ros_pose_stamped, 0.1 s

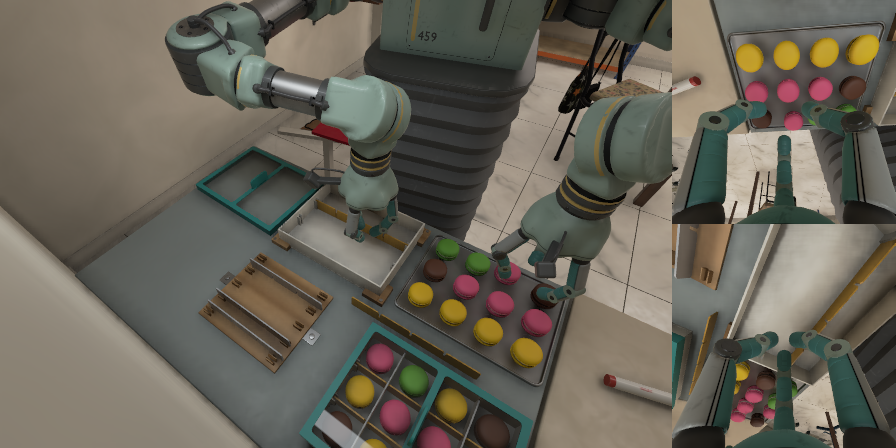R 416 -43 77, 1 0 -100, -98 19 -1, 16, tips 0 -16 146, 13 8 146, -14 8 146. L 436 223 119, 0 0 -100, 25 -97 0, 47, tips 0 32 147, 27 -16 147, -28 -16 147. Base. Camera 801 77 553, -60 -28 -75, -40 92 -2
right_pose: {position: {x: 0.4156, y: -0.0428, z: 0.0773}, orientation: {x: -0.635, y: 0.772, z: -0.004, w: 0.004}}
right_gripper: {position: 0.0159}
right_thumb: {thumb_x: 0.0000, thumb_y: -0.0162, thumb_z: 0.1464}
right_index: {index_x: 0.0135, index_y: 0.0079, index_z: 0.1461}
right_middle: {middle_x: -0.0137, middle_y: 0.0083, middle_z: 0.1461}
left_pose: {position: {x: 0.4358, y: 0.2230, z: 0.1187}, orientation: {x: 0.992, y: 0.128, z: 0.000, w: 0.001}}
left_gripper: {position: 0.0472}
left_thumb: {thumb_x: 0.0000, thumb_y: 0.0315, thumb_z: 0.1470}
left_index: {index_x: 0.0273, index_y: -0.0156, index_z: 0.1465}
left_middle: {middle_x: -0.0277, middle_y: -0.0156, middle_z: 0.1467}
base: {forward: 0.0000, left: 0.0000, turn_left: 0.000}

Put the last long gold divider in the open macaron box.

right_pose: {position: {x: 0.4731, y: -0.0120, z: 0.0769}, orientation: {x: -0.635, y: 0.772, z: -0.004, w: 0.003}}
right_gripper: {position: 0.0165}
right_index: {index_x: 0.0129, index_y: 0.0074, index_z: 0.1460}
right_middle: {middle_x: -0.0141, middle_y: 0.0083, middle_z: 0.1461}
left_pose: {position: {x: 0.4359, y: 0.2231, z: 0.1186}, orientation: {x: 0.992, y: 0.129, z: 0.000, w: 0.002}}
left_gripper: {position: 0.0474}
left_thumb: {thumb_x: 0.0000, thumb_y: 0.0321, thumb_z: 0.1468}
left_index: {index_x: 0.0278, index_y: -0.0157, index_z: 0.1467}
left_middle: {middle_x: -0.0281, middle_y: -0.0157, middle_z: 0.1468}
